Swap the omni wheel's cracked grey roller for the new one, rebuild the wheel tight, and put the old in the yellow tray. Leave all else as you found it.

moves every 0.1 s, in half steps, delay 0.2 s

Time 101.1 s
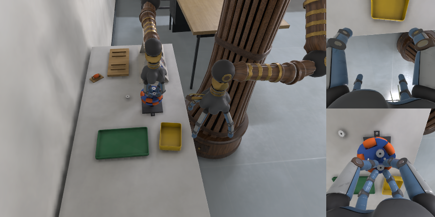C548 R493714470500600501562500421026t500477678i523500679m500523679r477500678e489639574 L557698409500600500428500569196t500610679i610500679m500390679r390500679e658635434

R501500502499598503500
R501498502500598500500
R501500504500598500500e540526492
R501500504501598502500
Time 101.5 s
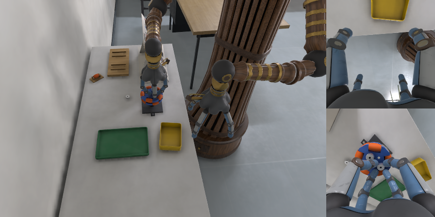C548 R493714470501600500490500401026t500477679i523500679m500523679r477500679e500647574 L557698408500600500428500569196t500610679i610500679m500390679r390500679e658635434

R501498502501598502500
R501498502499598503500e536518489
R501502502499598503500
R501506502501598502500
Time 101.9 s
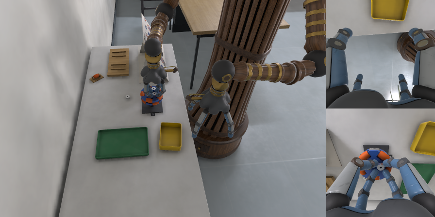C548 R493714470500600500424501436026t500477679i523500679m500523679r477500679e509653573 L557698408500600500428500569196t500610679i610500679m500390679r390500679e658635434

R501508504500588500500t500506500i495500500m500496500r506500500
R501506504498568501500e519508493
R500504504499544503500m500495500
Rt500503498i496501498m500495498r505500497
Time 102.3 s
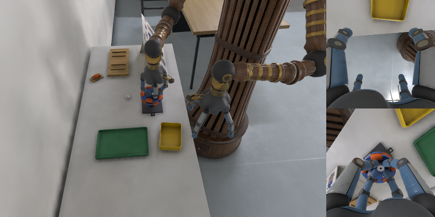C548 R493716470501600500400501496021t500480680i521499679m500521679r480500680e516656571 L557698408500600500428500569196t500610679i610500679m500390679r390500679e658635434

R501500502500504500500t500509494i488501492m500488493r513500492
R501500502500500500500t500512492i482501489m500484489r517500489
Rt500511494i484501491m500485491r516500491
R499498503500476500500t500512493i483501490m500483490r517500489
